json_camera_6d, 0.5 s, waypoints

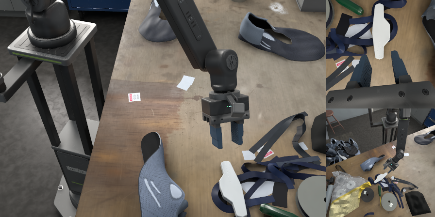R 151 74 796, 10 97 21, -96 15 -24, 40. Camera 723, 0 -69 -72
{"arm": {"position": [0.151, 0.074, 0.796], "rotation": [0.268, 0.181, -0.946, -0.959, 0.148, -0.243], "gripper": 0.040}}

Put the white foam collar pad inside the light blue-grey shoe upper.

{"arm": {"position": [0.159, 0.128, 0.826], "rotation": [0.142, 0.187, -0.972, -0.983, 0.141, -0.116], "gripper": 0.040}}
